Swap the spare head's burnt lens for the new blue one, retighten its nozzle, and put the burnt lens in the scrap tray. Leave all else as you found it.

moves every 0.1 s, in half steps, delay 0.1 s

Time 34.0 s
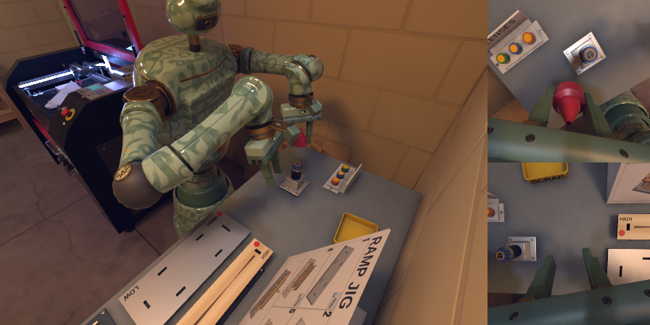C540 R517608363525596487455500411041e446581333 L539613408509599487400509498040e557578481

R556510581501474497500 L522504598490516487500
R557512578501474497500e566496531 L518502580494514490500
R551514572499476498500e556492530 L511502556496510493500
R538514554499482498500e545498527 L505500529498506497500
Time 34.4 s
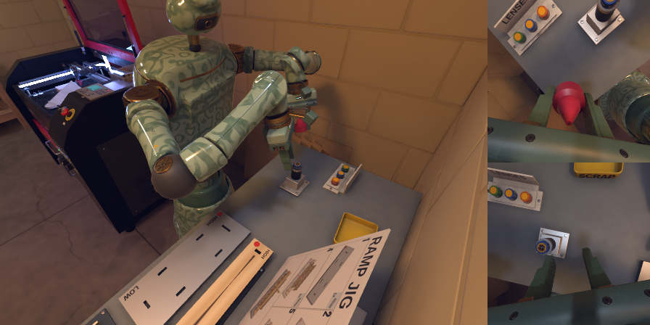C540 R530610381528596492473500404041e462582340 L544614429516596478402518509040e563581504

R525512536501486497500e526506517 L502500511499502498500
R511508519
hold
R498500501
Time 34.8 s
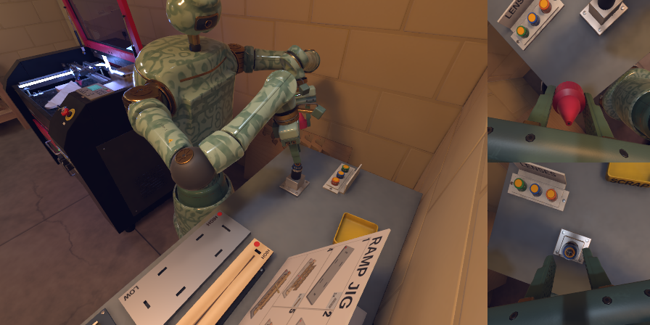C540 R536613390530595495483500401041e469582344 L545614432517596477403520511040e563582509

hold
hold
hold
R503510498
R507522496
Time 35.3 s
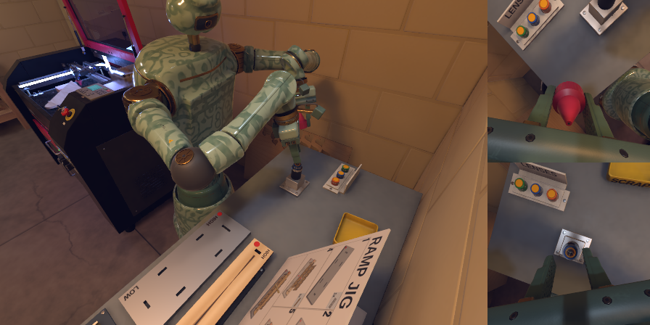C540 R536613390530595495483500401041e468582344 L545614432517596477403520511040e563582509

R507528496
R505526497
R502524499
R498520501
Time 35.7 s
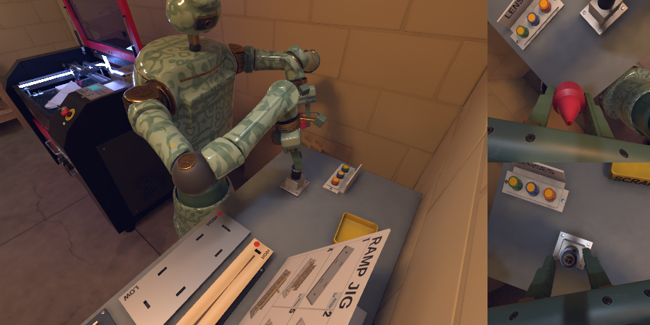C540 R537619389530595495483500401041e468585344 L545614432517596477403520511040e563582509

R498512501
hold
hold
hold
R498498501499500498460
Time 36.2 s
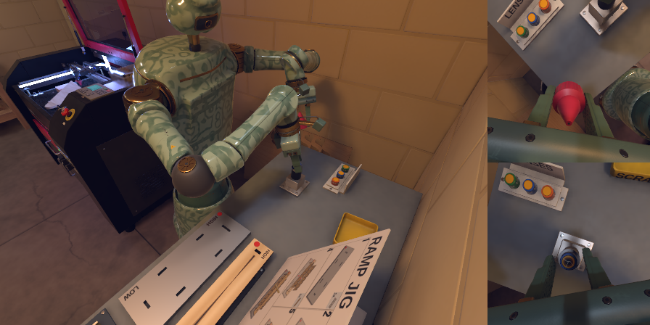C540 R537622389530595495483500401041e468587344 L545614432517596477403520511040e563582509

hold
R498498501500500500500
hold
R500488500
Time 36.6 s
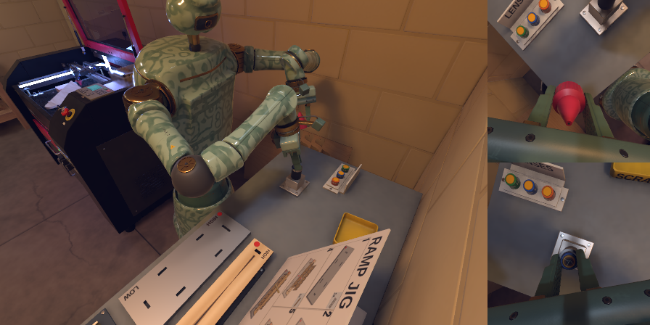C540 R537622389531595495483500401023e468587344 L545614432517596477403520511040e563582509

R500472500500502500500
R508464486500504500500
R524468461500508500500
R539484436500512500500
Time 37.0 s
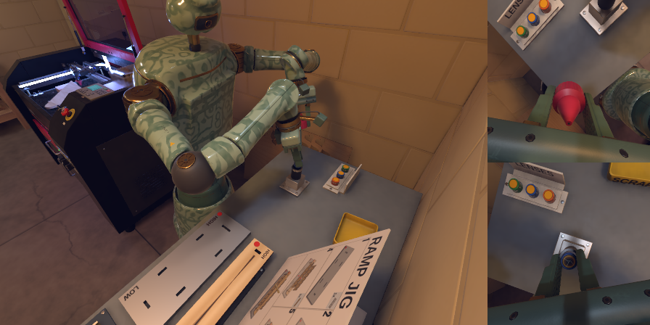C540 R538617388530595494482500402023e468584344 L545614432517596477403520511040e563582509

R552504417500514500500
R556518410500514500500
R557524407499514498500
R557526407499514498500
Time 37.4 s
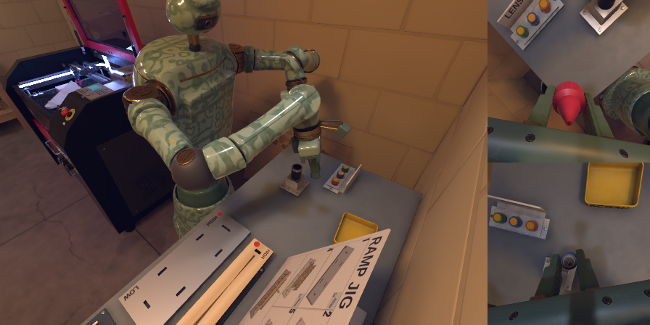C540 R547616374529595493474500404023e469583345 L545614432517596477403520511040e563582509

R557528407499514498500
R556532410499514498500
R554536413499514498500
R548534426498512497500
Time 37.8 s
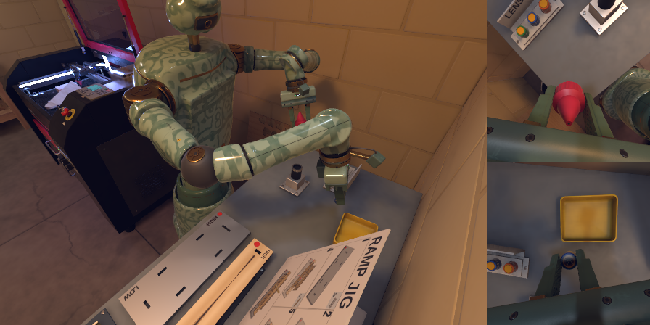C540 R560623352528596490463501407023e474584348 L545614432517596477403520511040e563582509

R535526445496508498500
R522516466497506499500
hold
R501500497
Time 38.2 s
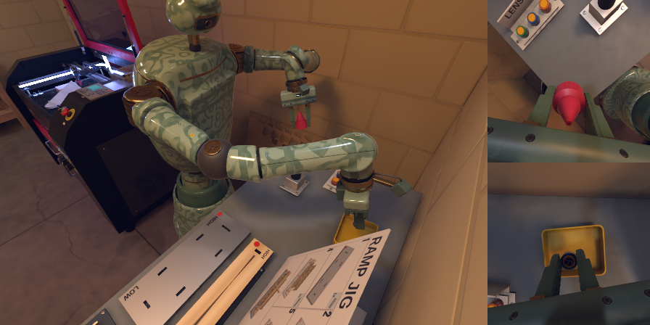C540 R568629339527595487457500410023e481584355 L545614432517596477403520511040e563582509

R498500501499500498500
R498500501
hold
hold
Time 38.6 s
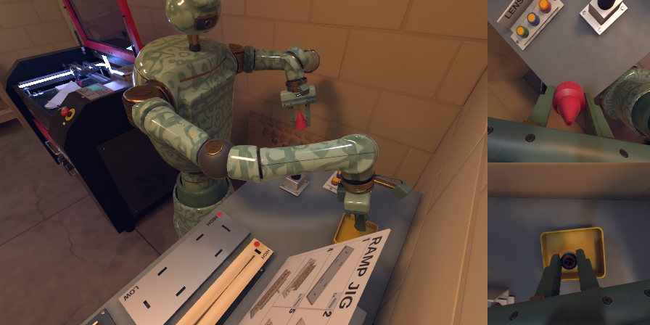C540 R568629339528595486456500410023e481585355 L545614432517596477403520511040e563582509

R498514497
R496532493500502500500
R497540495
R499536498
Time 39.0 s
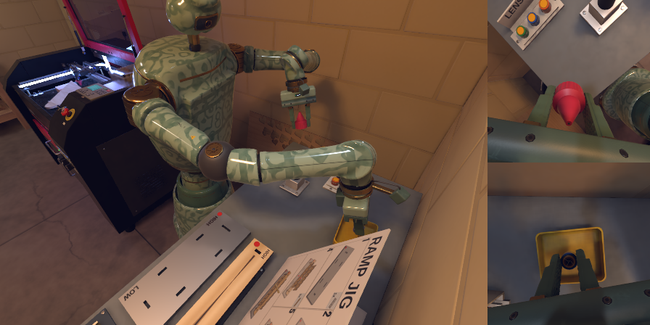C540 R568634338528595486456500410023e481586355 L545614432517596477403520511040e563582509

R498530501
R498524501
hold
R498502501
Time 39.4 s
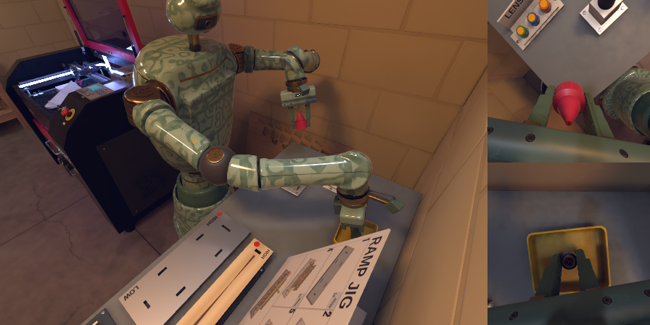C540 R568640338528595486456500410023e480590356 L545614432517596477403520511040e563582509

hold
hold
R498500501500500500512
hold
hold
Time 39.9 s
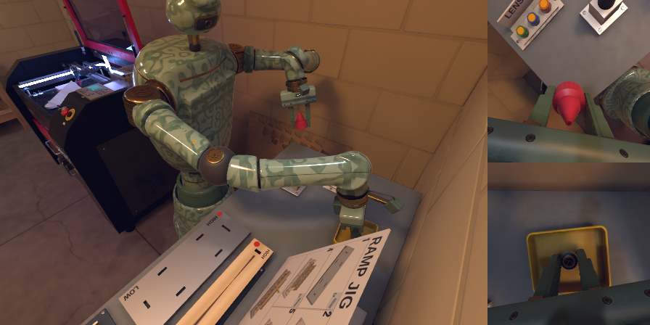C540 R568640338528595486456500410035e480590355 L545614432517596477403520511040e563582509

hold
R499486503500498500500
R501466506500496500500
R502444520500488500500
R504430544502480499500
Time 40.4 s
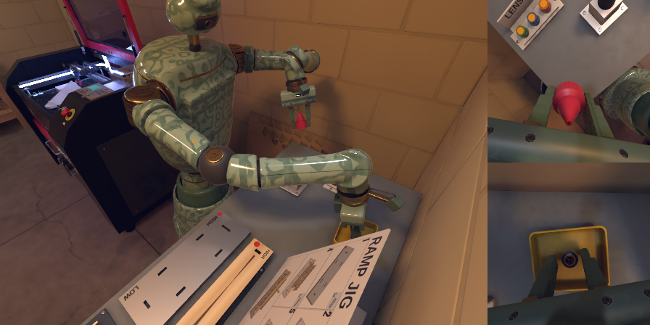C540 R568637338528595487457500410035e480589355 L545614432517596477403520511040e563582509

R506440570502474499500
R511464595500470500500
R514484608499470498500
R514494612501472497500
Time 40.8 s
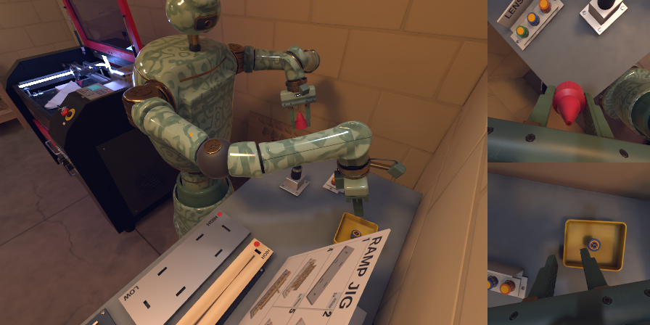C540 R570625352530595492474500403035e481583355 L545614432517596477403520511040e563582509

R513498615502470496500
R515500614500470496500
R514504612500470496500
R513512606500472496500
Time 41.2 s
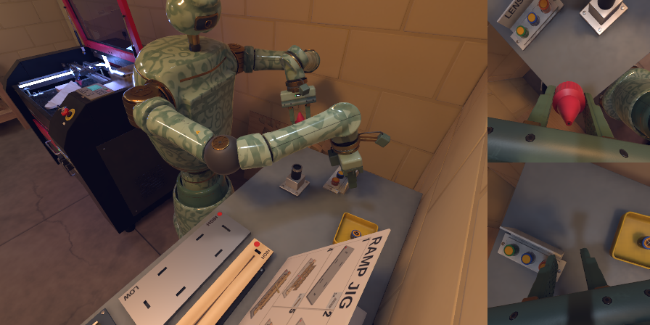C540 R573625376534594499495500400035e484585359 L545614432517596477403520511040e563582509

R510518589500476496500
R507522565501482497500
R504516539501490497500
hold
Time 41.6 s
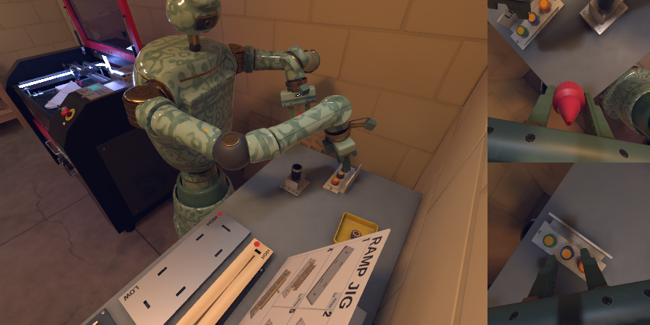C540 R575629395536593504513500401035e489587365 L545614432517596477403520511040e563582509

R499500503
hold
hold
hold
R501512495
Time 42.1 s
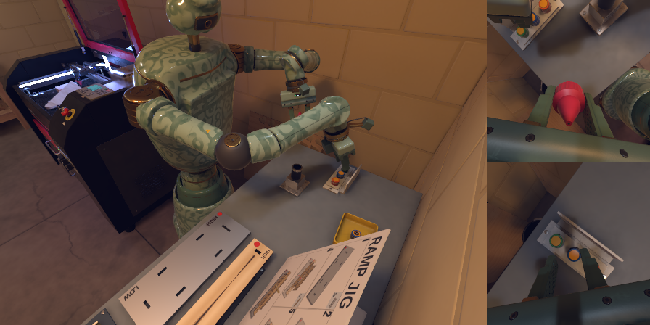C540 R576630398536593505515500401035e489588366 L545614432517596477403520511040e563582509

R504524491500498500500
R505530493
R502526496
R501524497
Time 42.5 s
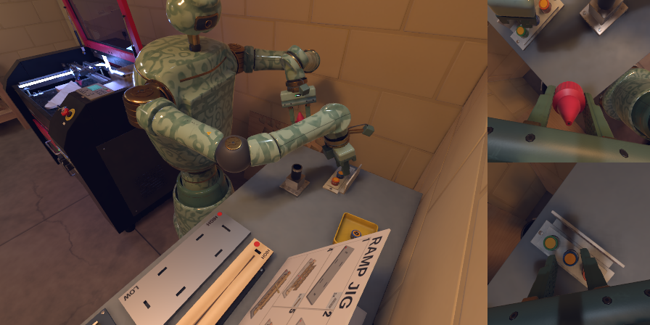C540 R577635396536593506516500401035e489590367 L545614432517596477403520511040e563582509

R500522500
R498514501
R498504501
hold
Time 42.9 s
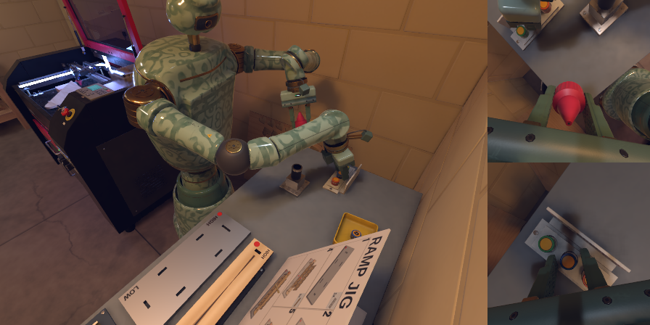C540 R577639396536593506516500401035e489593367 L545614432517596477403520511040e563582509

hold
R498498501500500500466
hold
hold
hold
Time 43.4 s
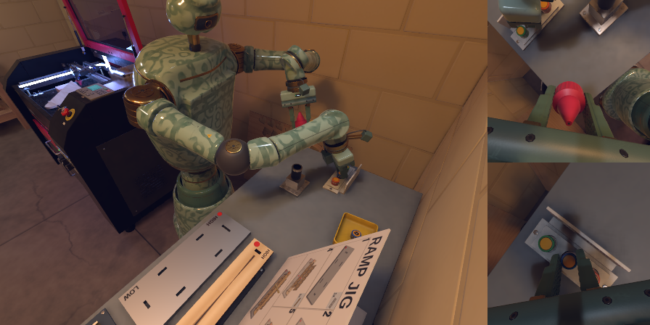C540 R576639396536593505515500401023e489593367 L545614432517596477403520511040e563582509

R500488500500502500500
R500470500e503492501
R491448501500506500500
R477430497500512500500
R453426490500516500500
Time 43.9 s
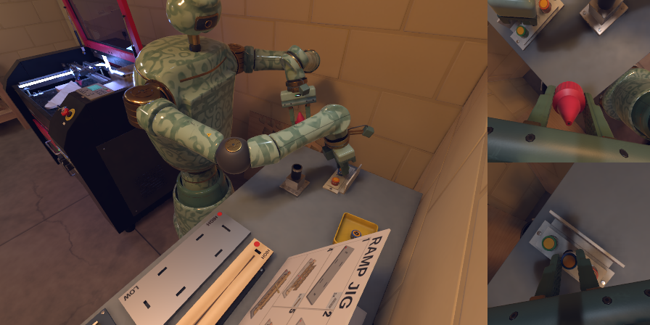C540 R576633396536593505513500401023e489591366 L545614432517596477403520511040e563582509

R426438487499518503500
R408450484499520503500
R399458482499520503500
R399466482501520502500
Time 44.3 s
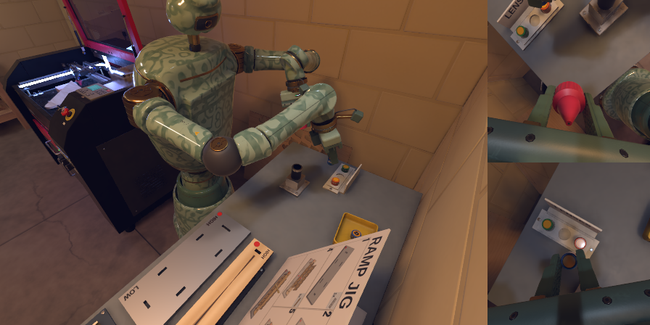C540 R562620393537593500500500400023e482584356 L545614432517596477403520511040e563582509

R400480484501520502500
R413494485499516503500
R434504490499512503500
R458508494
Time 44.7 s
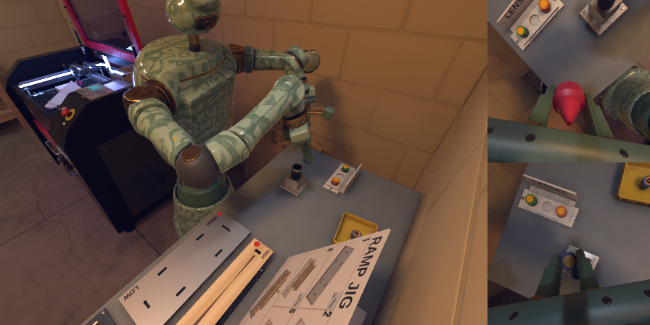C540 R545615390537593496488500401023e470582345 L545614432517596477403520511040e563582509

hold
R495502499500502500500
hold
hold
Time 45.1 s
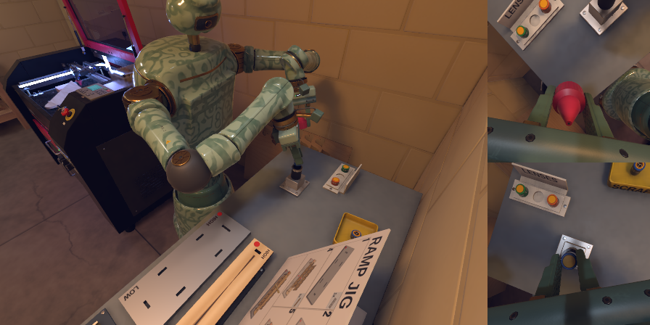C540 R537616389536593494483500401023e467582343 L545614432517596477403520511040e563582509

R498506501
R501514502
R501518502
R500516500
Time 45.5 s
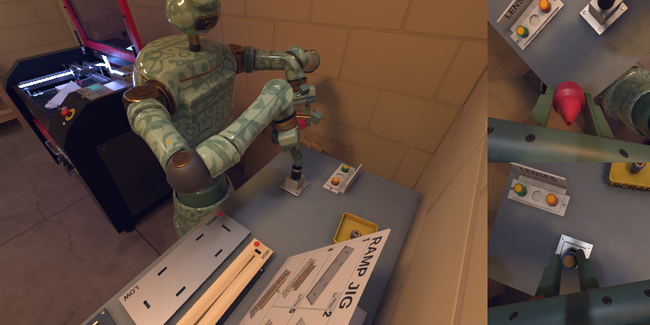C540 R537618389536593494483500401023e466583343 L545614432517596477403520511040e563582509

R498514501
R498512501
R500510500
hold
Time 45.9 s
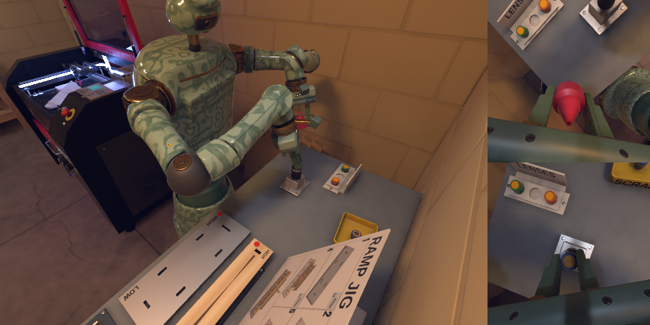C540 R537621389536593494483500401023e466585343 L545614432517596477403520511040e563582509

hold
R498502501500500500518
hold
R500500500
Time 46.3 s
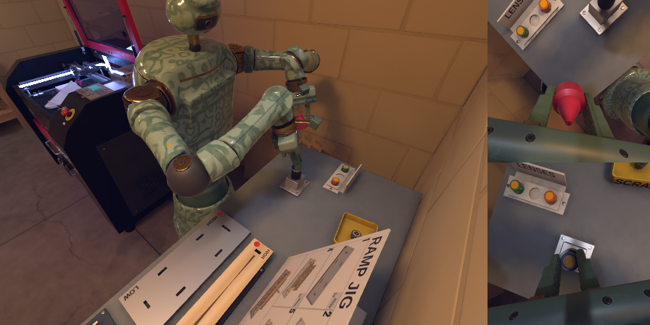C540 R537621389537593494483500401037e466586343 L545614432517596477403520511040e563582509

hold
R498486501
R498466501501504502500
R489450488502510503500 L496498489501498502500
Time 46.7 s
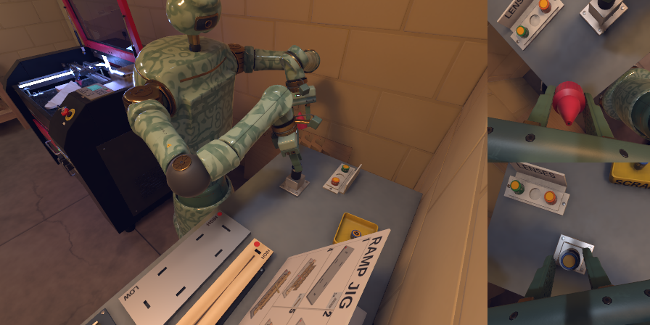C540 R537620389536593494483500401041e466585343 L545614432517596477403520511040e563582509

R472442463502518503500 L491500468505494504500
R453454439500524504500e454476471 L485500442508488509500
R438474420501526506500 L478500418510484513500
R431488413503528505500 L475500404512482514500
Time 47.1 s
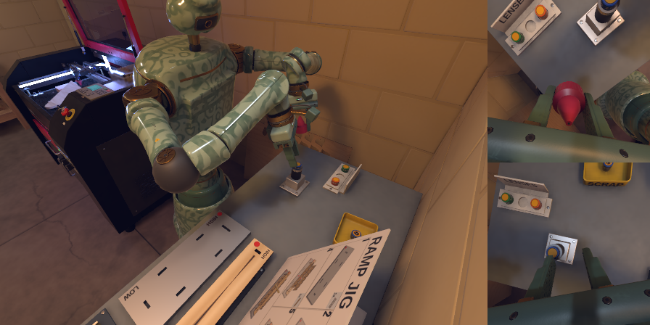C540 R530610380533594490469501405041e461579340 L543614423513597482401514506040e562581500

R430492411502528503500 L473500398512480514500
R429492409500528504500 L471502397512480514500
R430492411500528504500 L473508400514480513500
R432492414500526504500 L476510415512484509500
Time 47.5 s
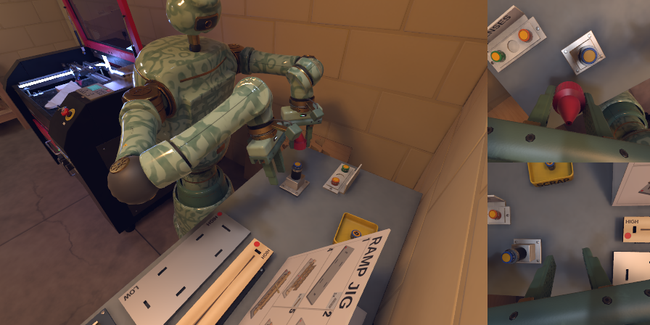C540 R516608360528595486450501413041e443578333 L538615402504600494400504492040e554578476

R433492416500526504500 L482512437508488507500
R442492427499522503500 L490510462503492505500
R457492446499516503500
R475494468499510503500 L499500498
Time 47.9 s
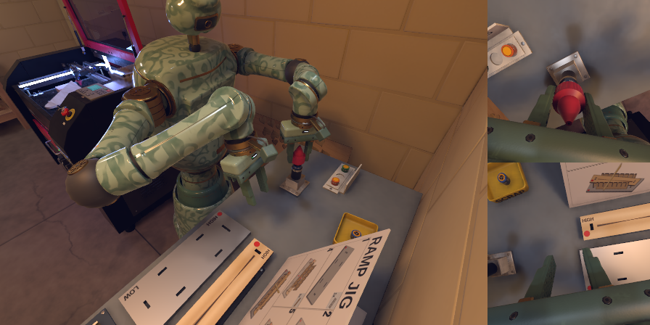C540 R503606343523596482436501423041e426576330 L534617390500600500401500484040e544576461

R489498488498506501500
hold
hold
hold
hold
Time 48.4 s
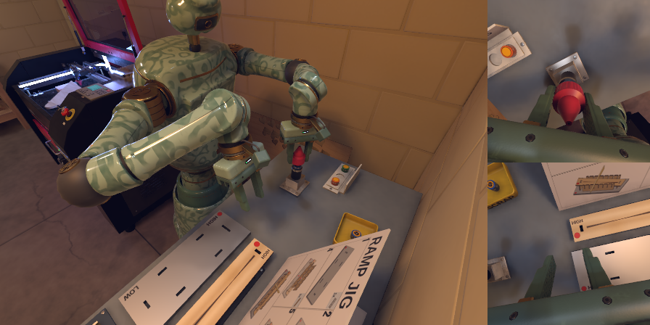C540 R501606340522596481433500426041e422576330 L534617390500600500401500484040e543576461

hold
R501498502
hold
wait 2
L500514500
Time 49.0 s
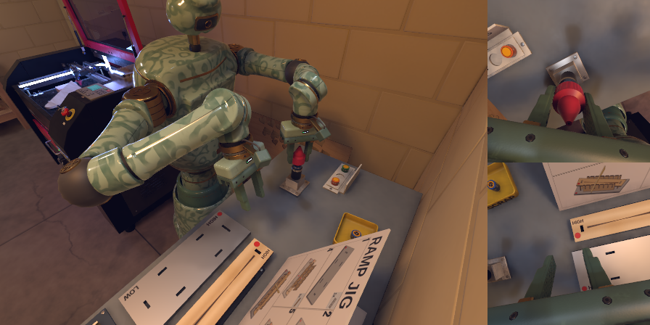C540 R501606340522596481433500426041e423576330 L535617390500600500401500484040e543576461

L500530500
L500532500
L501524502500502500500
L501516502500522500500
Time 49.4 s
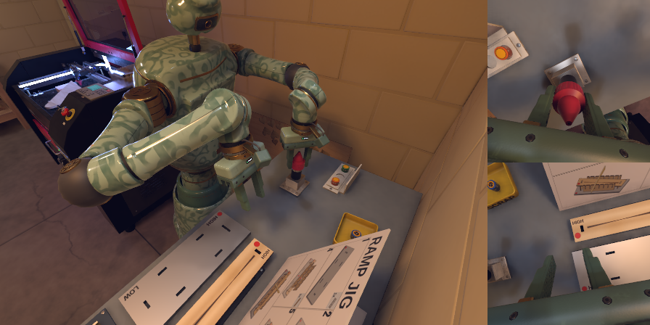C540 R501606340522596481433500426041e423576330 L535623390500600500401500484040e544579461

L501508502499546498500
L501508502500576500500
L498502501500598500500
L498502501500608500500
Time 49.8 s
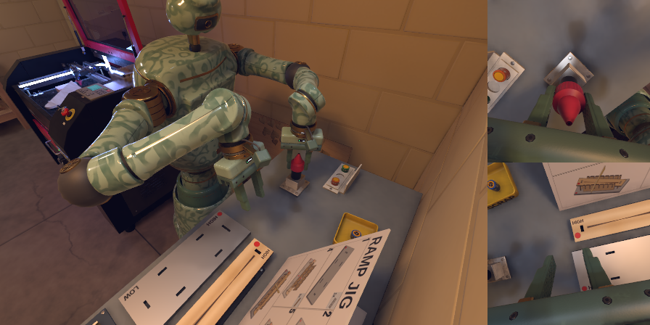C540 R501606340522596481433500426041e423576330 L535624390500600500403500526040e544579461

L496502500500612500500
L497502499499612498500e500490500
L497502499500612500500
L497502499500612500500
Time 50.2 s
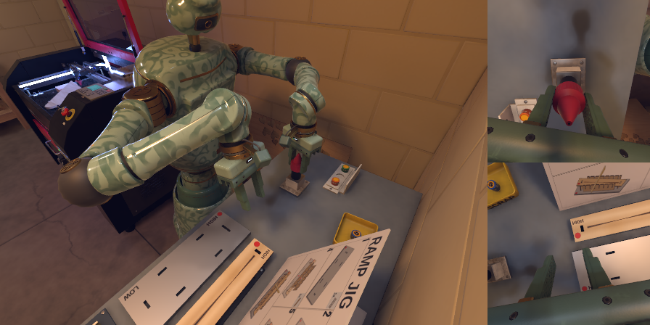C540 R501606340522596481433500426041e423576330 L535624390500600500452500588040e544575461

L499502498497612499500
L499502498497612499500
L500502500497614499500
L498502501497612499500
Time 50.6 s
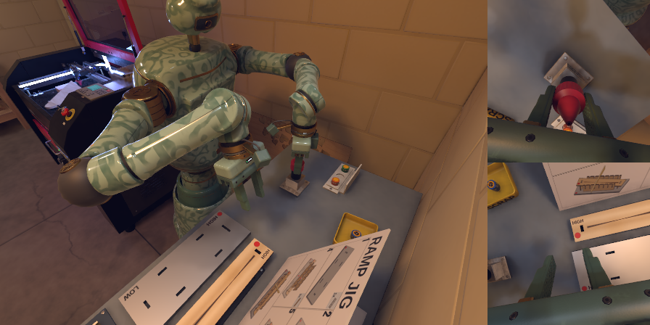C540 R501606340522596481433500426041e423576330 L535624390500600501522499598040e544571461

L498502501497612499500
L497502499498612501500
L498502501498612501500
L498502501498608501500
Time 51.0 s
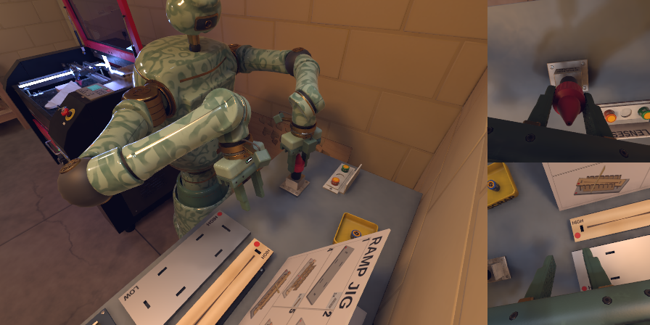C540 R501606340522596481433500426041e423576330 L535624390500600501591499541040e543568461

L498502501498604501500
L498502501498604501500e502498503
L498500501498602501500
L498500501498604501500
